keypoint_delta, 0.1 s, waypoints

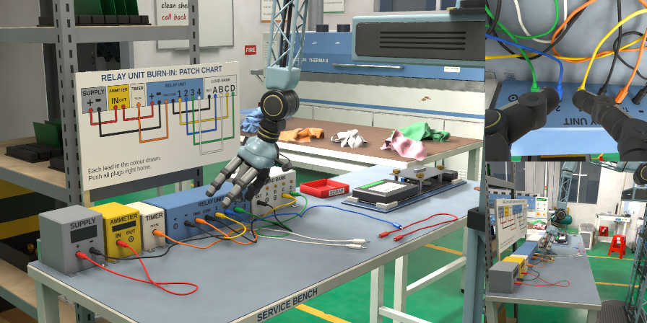R 1 460 1715, -34 92 18, -65 -9 -76, 13, tips 0 -19 176, 30 115 165, 0 17 178, -30 113 166. Base. Camera 571, 0 21 98, 100 1 0

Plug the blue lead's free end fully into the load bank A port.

R519475480498500492504500500t500500499i500509493m500501500r500511491 B500500500
